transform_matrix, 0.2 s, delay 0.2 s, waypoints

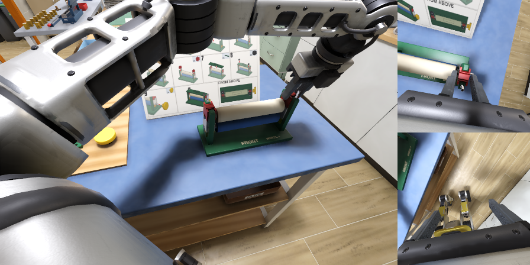R 297 -168 1120, 0 0 -100, 0 -100 0, 110. L 574 37 998, 24 24 -94, 71 -70 0, 31. Base. Head 32 47. Camera 107 42 1266, 58 36 -73, 53 -85 0
right matrix: 1.000 0.000 0.000 0.297 0.000 -1.000 0.001 -0.168 0.000 -0.001 -1.000 1.120; gripper: 0.110
left matrix: 0.659 0.713 0.238 0.574 0.672 -0.701 0.239 0.037 0.338 0.002 -0.941 0.998; gripper: 0.031
base: 0.000 0.000 0.000
head: 0.559 0.821

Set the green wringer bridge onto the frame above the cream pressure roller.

left matrix: 0.657 0.715 0.240 0.575 0.669 -0.699 0.253 0.038 0.349 -0.006 -0.937 1.010
